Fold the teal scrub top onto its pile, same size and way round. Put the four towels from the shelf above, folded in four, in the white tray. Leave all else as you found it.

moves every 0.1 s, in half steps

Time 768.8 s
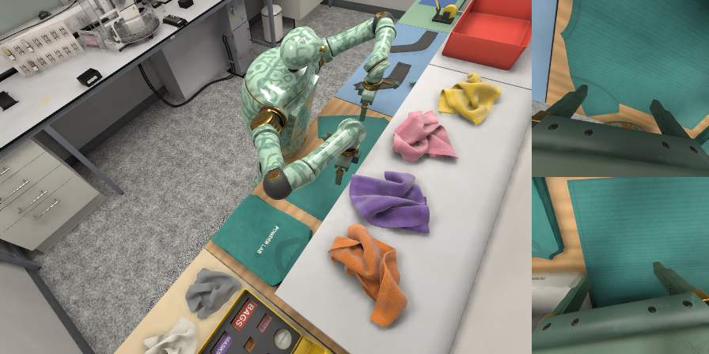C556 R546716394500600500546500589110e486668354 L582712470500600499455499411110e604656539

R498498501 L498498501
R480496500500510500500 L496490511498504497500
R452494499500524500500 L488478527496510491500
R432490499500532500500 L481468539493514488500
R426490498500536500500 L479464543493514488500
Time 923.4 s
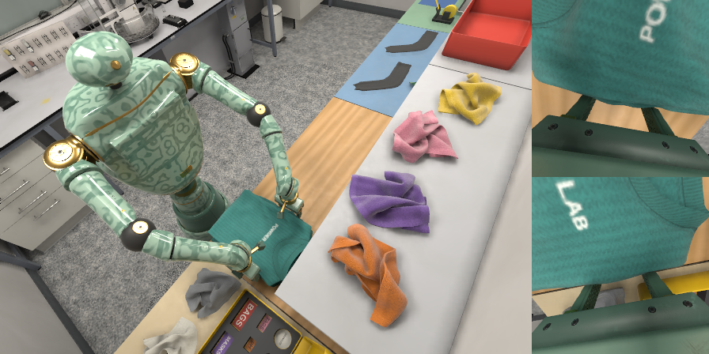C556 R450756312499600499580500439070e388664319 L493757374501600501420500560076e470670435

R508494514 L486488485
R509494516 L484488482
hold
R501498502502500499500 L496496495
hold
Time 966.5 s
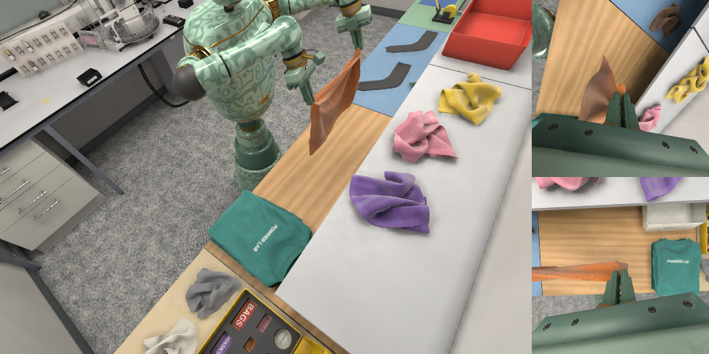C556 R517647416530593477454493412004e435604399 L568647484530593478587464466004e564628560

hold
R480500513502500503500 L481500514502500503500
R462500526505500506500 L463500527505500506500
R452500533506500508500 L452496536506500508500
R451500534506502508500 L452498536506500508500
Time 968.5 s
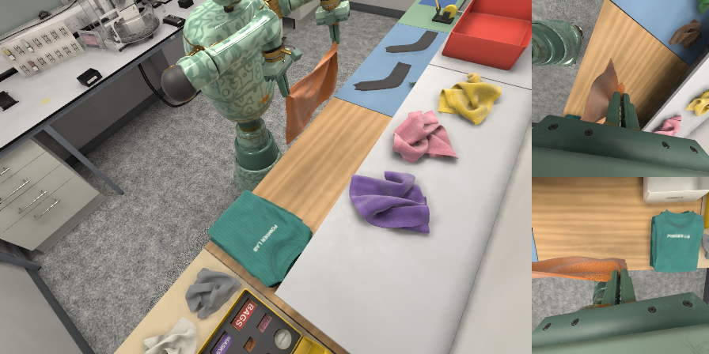C556 R498648430519597485455495411004e428603398 L549647498519597486590477464004e562619570

hold
hold
L500500500
R500506500e502508499 L500506500e502510499
R500516500e505522496 L500516500e502518499
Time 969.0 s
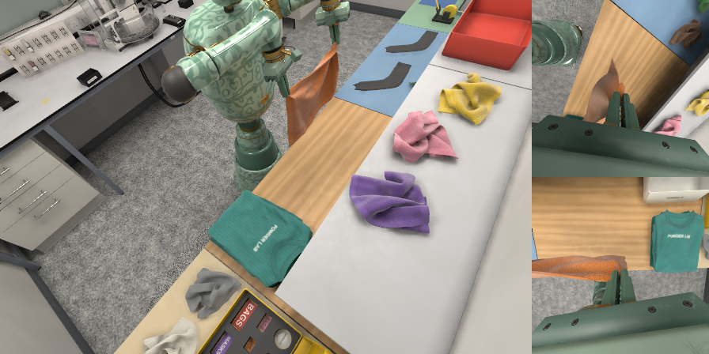C556 R498648430520597485455495411004e428604398 L549647498519597486590477464004e562619570

R500528500e505536494 L500530500e503526500
R500538500501502502500e507548492 L502540499e506534501
R500548500e510556490 L500548500e507544500
R500558500e509560488 L500556500501500502500e509550498
R500558500500500500500e508560487 L500558500e510550500
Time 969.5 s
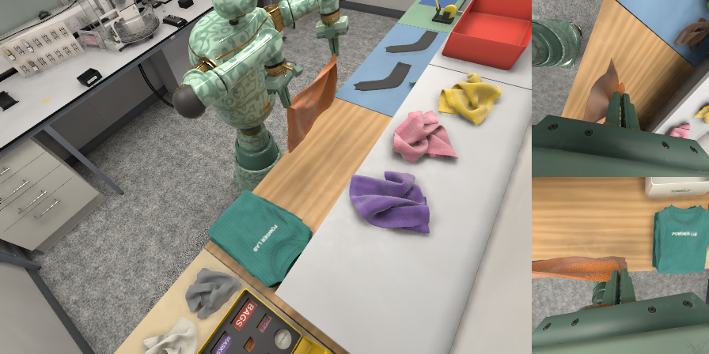C556 R498662430519597486454496411004e430617396 L549661498519597486591477464004e564630569

R500550500e507554490 L500550500e507544500
R500544500e508550491 L498542501e507540500
R500544500e508552491 L498544501e509544498
R500544500e507552490 L498546501e509544498
R498544501e507550490 L500544500e509542498
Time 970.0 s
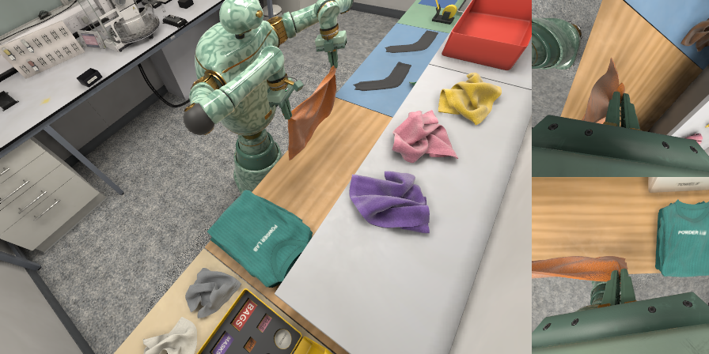C556 R498673430519597486454496411004e433631393 L549672498519597486590477464004e566641569

R498546501e510550490 L500546500e510544497
R498544501e510550490 L498544501e510542497
R500544500e510550490 L498542501e510540497
R499542498e510550490 L498542501e510540497
R497544500e509550488 L498544501e510542497
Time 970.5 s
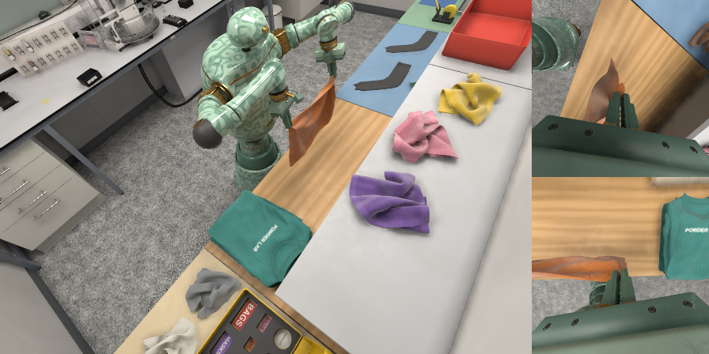C556 R498686430519597486454496411004e435644390 L549685498519597486591477464004e569652568

R498542501e512548489 L498542501e510540497
R498536501e510544490 L498536501e510534497
R497528502e511542492 L498528501e508530497
R497518502e508530494 L498518501e506520498
Re506518495 L497506502500500500500
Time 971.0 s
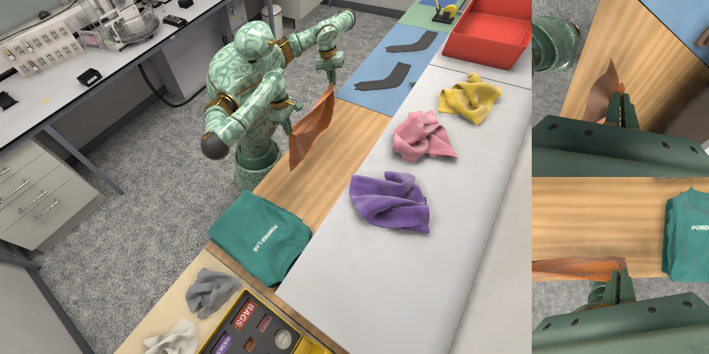C556 R498694430519597486454496411004e438655388 L549693498519597486591477464004e571661567

hold
R497500502
hold
hold
hold
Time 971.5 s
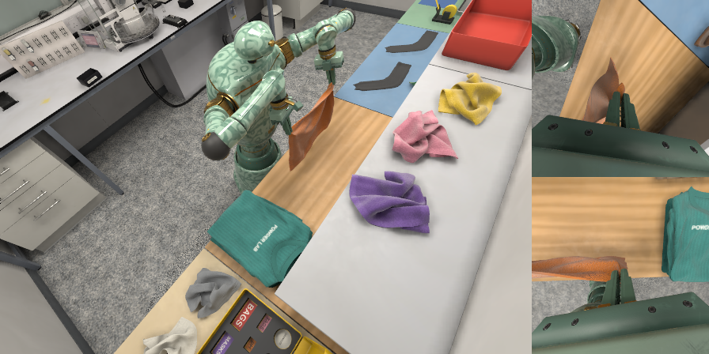C556 R498694430519597486454496411004e438656388 L549693498519597486590477464004e571661567

R498500501499500498500
hold
hold
hold
hold
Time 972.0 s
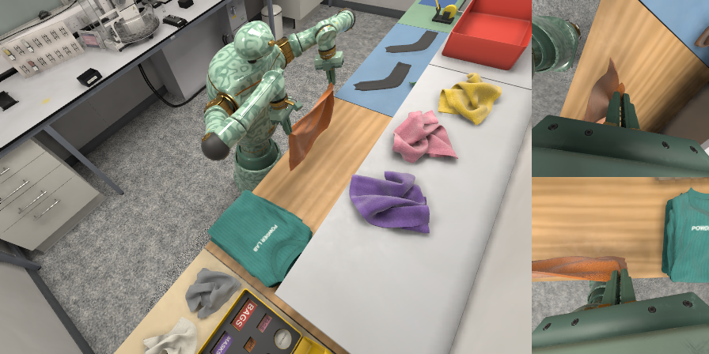C556 R498694430520597485455496411004e438656387 L549693498519597486590477464004e571661567

hold
hold
hold
hold
hold
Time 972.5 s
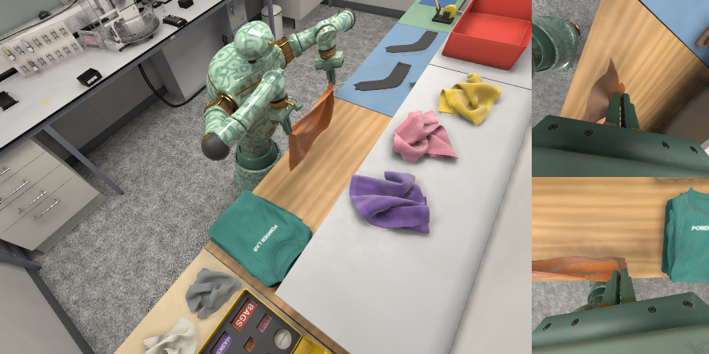C556 R498694430519597485454496411004e438656387 L549693498519597486590477464004e571661567

hold
hold
R510514490 L511514492
R521528482 L524530485
R529534478 L530536480
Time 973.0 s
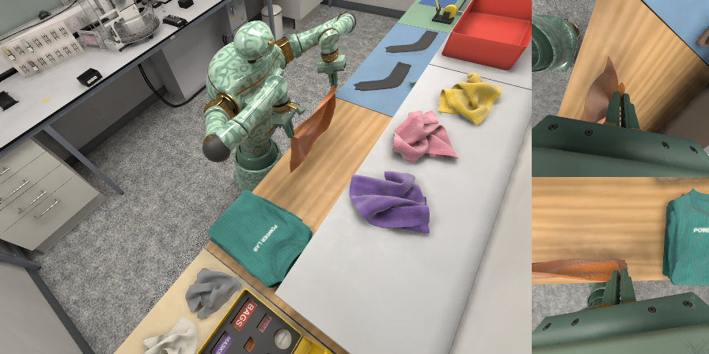C556 R500697428519597485454496411004e439658387 L551696497519597486591477464004e572664566

R530532477 L532532479499500498500
R532524476499500498500 L532524476
R535520474 L535520474
R537518473498500497500 L537518473499500498500
R537518473 L537518473
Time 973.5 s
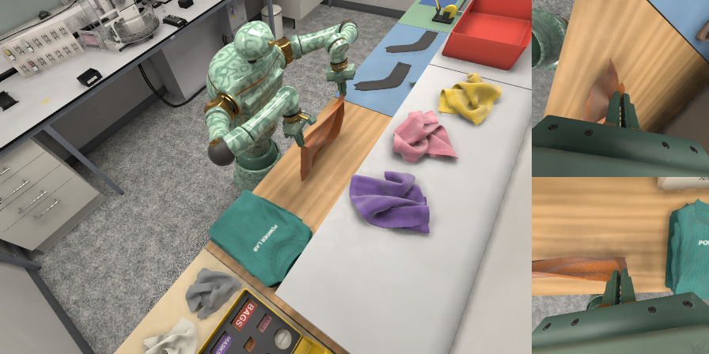C556 R510704420520597485455495411004e442662386 L562703489520597485590476464004e574672562

R537518473 L535520474
R535520474 L535522474498500497500
R534526475499502496500 L534526475
R530530477 L530530477
R529532478498500497500 L529532478499500498500
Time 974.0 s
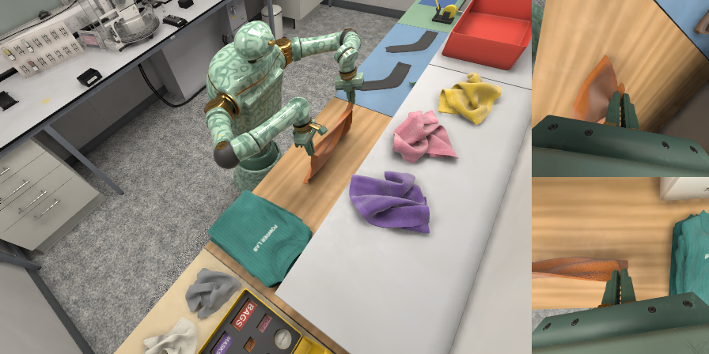C556 R519711414522596484454496411004e445666386 L571710482521596484590474465004e575679558

R529532478 L529534478
R529534478499500498500 L530534480498500497500
R530532477498500497500 L529532478
R530532477 L529532478
R529532478498502497500 L529532478499500498500
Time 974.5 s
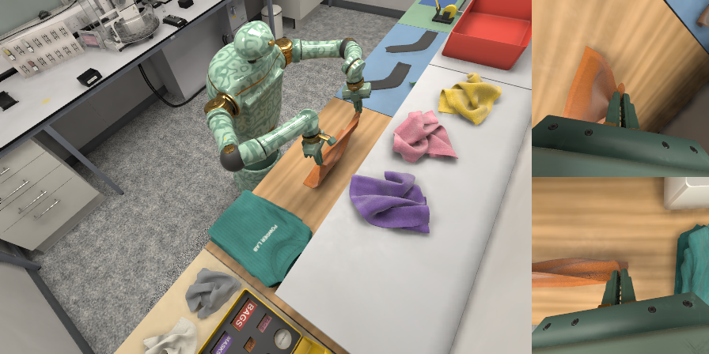C556 R527720407523596483454495411004e449671386 L579719476523596483590473465004e575688554

R527536480 L527536480498500497500
R524538482498500497500 L524538482498500497500
R524538482 L522540483498500497500
R522538483499500496500 L522540483
R522540483 L522540483498500497500
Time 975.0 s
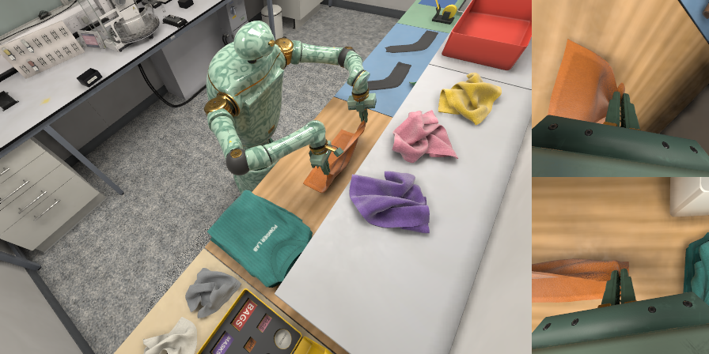C556 R534731402525595481454495411004e453677386 L586730471525595482589470465004e574697551

R524540482498500497500 L522538483498500497500
R524540485 L522538483498500497500
R522538483498500497500 L525540484498500497500
R524538482 L524540485
R522536483498502497500 L521536484498500497500
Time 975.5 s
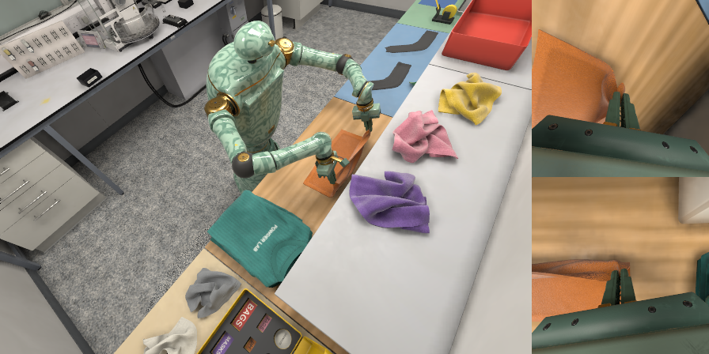C556 R540740398527594480454494411004e457684387 L592740467526594480589468466004e572705548

R513522490 L513522490
hold
R498498501 L498498501
hold
hold
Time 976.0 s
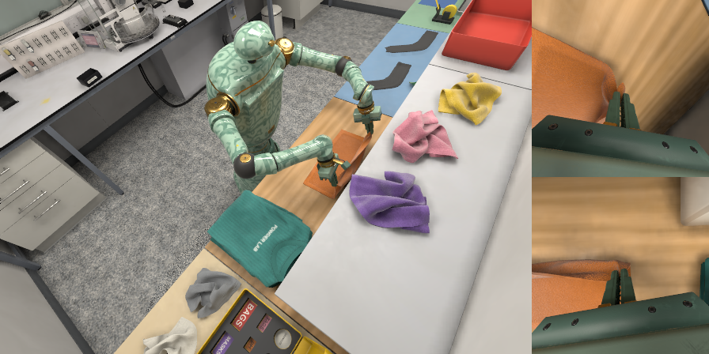C556 R542744397528594479454494412004e458686388 L593743465527594480588467466004e571707547

hold
L500498500
R499498498
hold
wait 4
R493486508500506497500 L492486509496494498500
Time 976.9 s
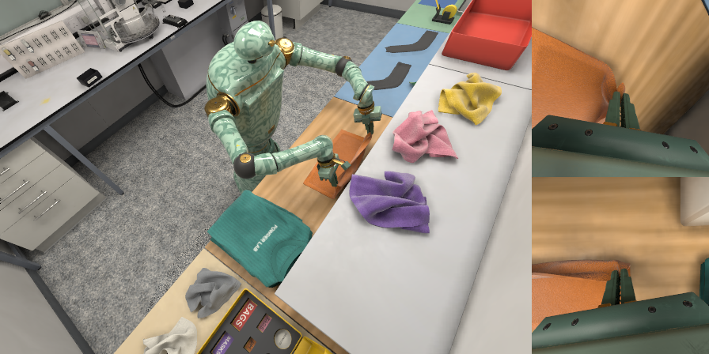C556 R542744396527594479454494412004e458686388 L593743465527594480588467466004e571707547

R485472514500510493500 L482472516493490498500
R480468517500512493500 L477468522493490498500
R479476518500510493500 L474476522493490498500
R476492521498506494500 L472492523494494495500
R472502523495502494500 L469502526492498493500
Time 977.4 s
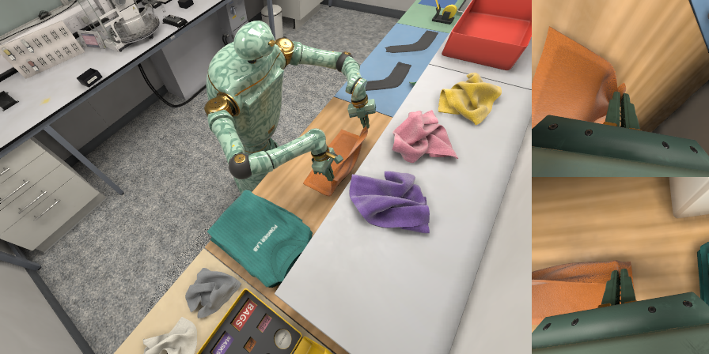C556 R537738401532592476447496415004e453684386 L588737470532592476589462475004e572705554

R469508526496500495500 L466506528493500490500
R469510526496500495500 L468508527493500490500
R470516523496502495500 L470514523494500492500e493522530
R473520520496502495500 L471520522494500492500
R474524519496500495500 L473524520494500492500
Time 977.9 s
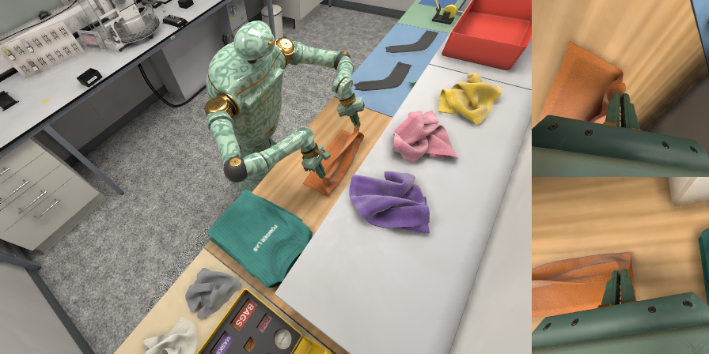C556 R530742407536589473446496416004e449686384 L580741477539587470586454478004e571710562

R474526519496500495500 L474526522494500492500
R476526521496500495500 L474526522495498494500
R476526521496500495500 L474526519495500494500
R476530518498500497500 L476528518495500494500
R476532515498500497500e494512499 L478532517495500494500
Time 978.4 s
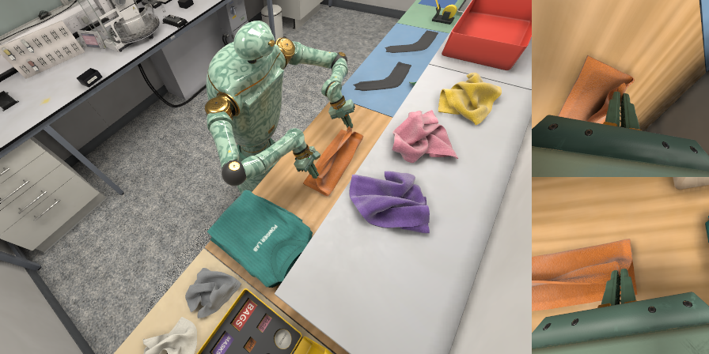C556 R524749412540587470446496416004e446690384 L573748482544583466583448480004e568715569

R479534516498500497500e497512500 L479534516495500494500
R481534514498502497500e504504502 L481534514495500494500
R482536516498502497500e514480502 L481534514495500494500
R482532513e526452505 L482534513495500494500
R488520507e521458504 L487522510
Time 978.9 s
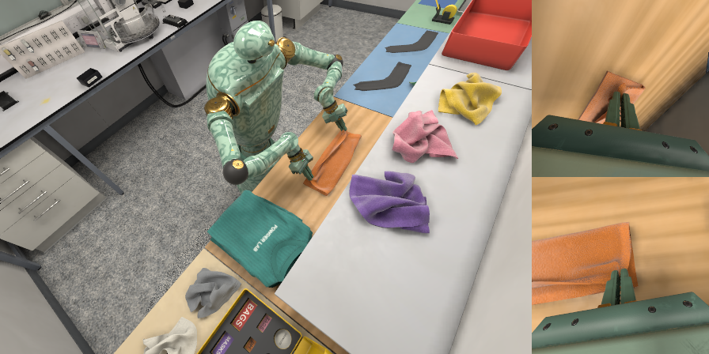C556 R519758415543585468446495416004e448687384 L568757485548580463580443482004e564721574

R494506502e510480503
hold
hold
hold
R497500500 L508500497
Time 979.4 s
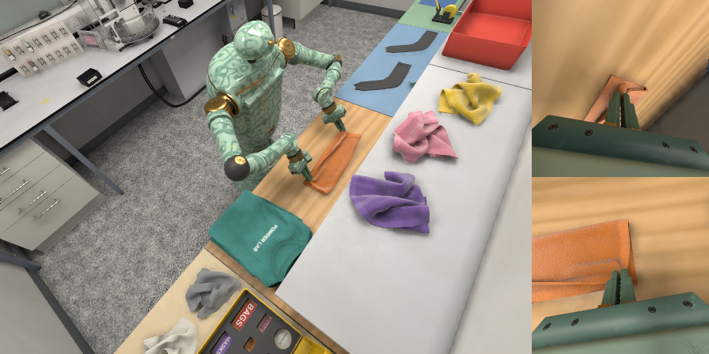C556 R518759416542585468446495416004e450685385 L568759486549579463580442483004e564721575

R496504501 L515502494
R496504501501500502500 L518504494
R496504501 L516504495
L512502496
L504500499
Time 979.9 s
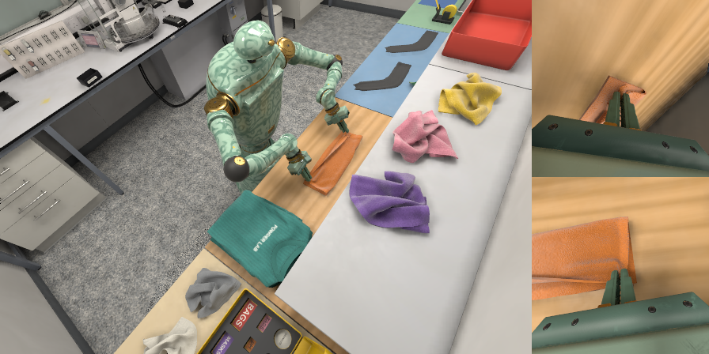C556 R517760416542585469446496416004e449685385 L571760484549579462580442483004e564720575

hold
hold
R497498500500500500528 L500498503502498499528
R493498500 L496498505
R491498502501500502500 L493498508501500502500
R491498504502500503500 L490498513502500503500
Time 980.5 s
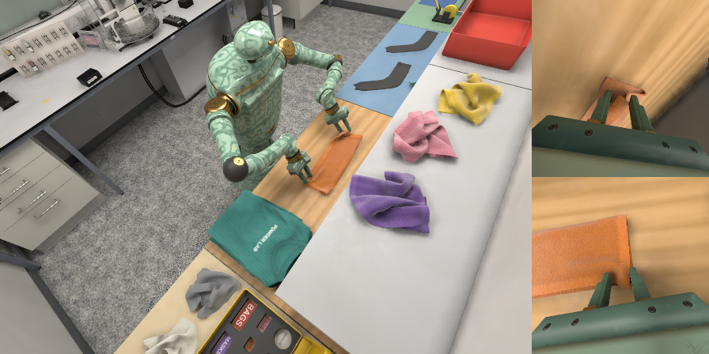C556 R516760416542586469447496416032e448685384 L571760485549579463580443483032e564720575

R488498507505500506500 L488498517504500505500
R483498508506500508500 L484498519505500506500
R480496510507500510500 L481496522507500510500
R477494510507500510500 L479494526508500511500
R474492509507500512500 L477492530510500513500
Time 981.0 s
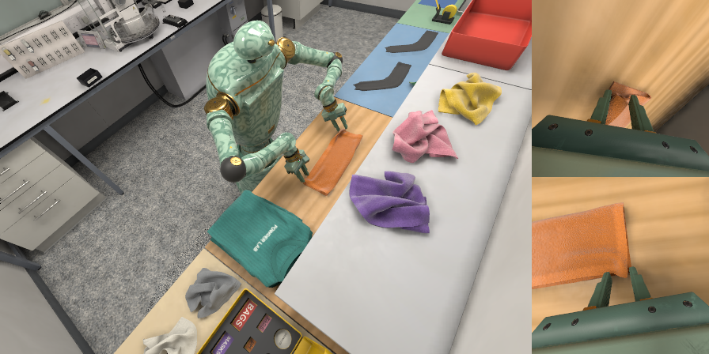C556 R512760418535590474447497415032e446684384 L567759491543584468584449480032e565718577

R473488508508500514500 L476488531511500514500
R478478507511500514500 L480480527510494517500
R481470504511500514500 L487470522509488518500
R483460500511500514500 L495460516504482519500
R486454498511502514500 L500454513503476520500
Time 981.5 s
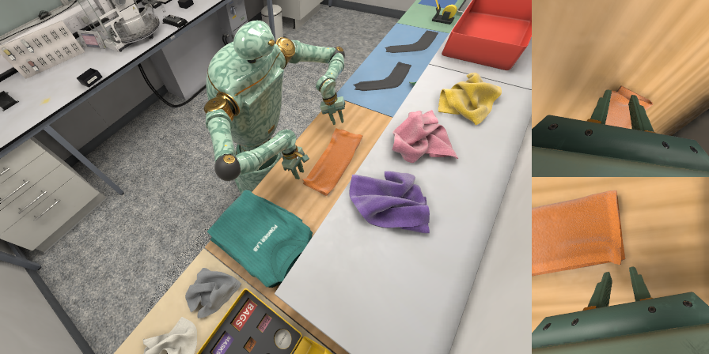C556 R506753419524596483447497415032e442679383 L562753497531592477592464483032e567711578

R488450497511502514500e488464501 L503450510504474522500
R489452496511500514500 L502452509504474519500
R493468498 L501468504504484512500
R497488500502500503500 L498488501501494504500
L498500501
